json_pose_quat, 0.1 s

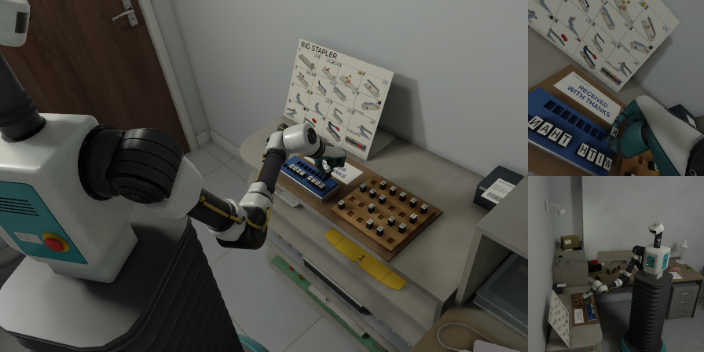R 536 -369 82, 0 0 -100, 81 -58 0, 5, tips 15 31 124, 16 59 126, 7 43 69, -10 41 61, -21 40 55. Base. Camera -411 -565 965, 68 30 -67, 26 -95 -15
{"arm": {"position": [0.536, -0.369, 0.082], "rotation": [0.001, -0.889, -0.458, 0.001], "gripper": 0.005, "thumb": [0.015, 0.031, 0.124], "index": [0.016, 0.059, 0.126], "middle": [0.007, 0.043, 0.069], "ring": [-0.010, 0.041, 0.061], "little": [-0.021, 0.040, 0.055]}, "base": [0.000, 0.000, 0.000]}

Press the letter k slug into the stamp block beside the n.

{"arm": {"position": [0.567, -0.321, 0.080], "rotation": [-0.002, -0.891, -0.454, 0.026], "gripper": 0.000, "thumb": [0.015, 0.034, 0.123], "index": [0.016, 0.055, 0.125], "middle": [0.007, 0.043, 0.070], "ring": [-0.010, 0.041, 0.062]}}
